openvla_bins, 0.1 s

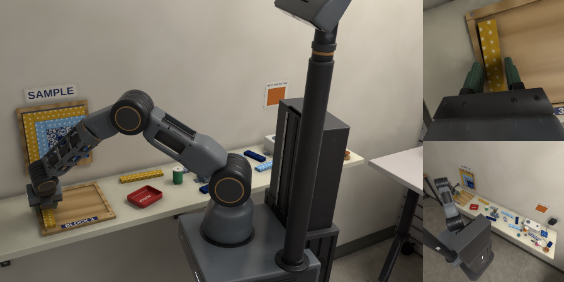R -524 198 1372, -27 54 80, 90 -15 40, 41. Base. Camera 1697, 4 -90 -42

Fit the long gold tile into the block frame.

128 128 128 128 127 127 75 128 128 128
